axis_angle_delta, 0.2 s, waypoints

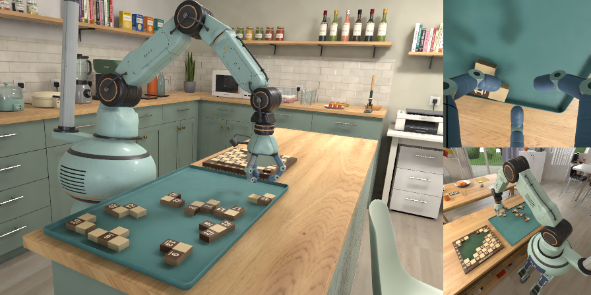R 1 -553 903, 0 -1 -100, 96 -27 0, 46, tips 0 -31 133, 27 15 133, -27 15 133. Base. Camera -940 -890 1245, 87 44 -24, 46 -89 5

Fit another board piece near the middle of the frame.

position: -3.5 -2.2 -0.5; rotation: 0.00 0.00 -1.00 5.0; gripper: 4.6; thumb: 0.0 0.0 0.0; index: 0.0 0.0 0.0; middle: 0.0 0.0 0.0
base: 0.0 0.0 0.0
